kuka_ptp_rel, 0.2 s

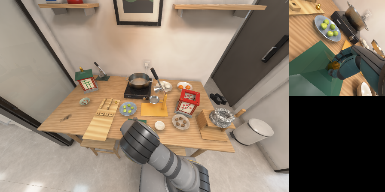R joints -79 42 -30 119 -79 12 136, 382 277 66, 0 0 -100, 100 0 0, 20, tips 13 23 104, 20 55 105, 5 56 105. Torso joints 564. Base. Head 6 46. Camera 20 168 788, 69 7 -72, 10 -100 0

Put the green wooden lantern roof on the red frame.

PTP_REL {A1 0.54, A2 -1.19, A3 0.59, A4 0.35, A5 0.96, A6 0.68, A7 -1.68}
GRIP(4.7)
SET_thumb({thumb_x -0.1, thumb_y 1.5, thumb_z -0.6})
SET_index({index_x 0.0, index_y -1.1, index_z -0.1})
SET_middle({middle_x -0.1, middle_y -1.0, middle_z -0.3})
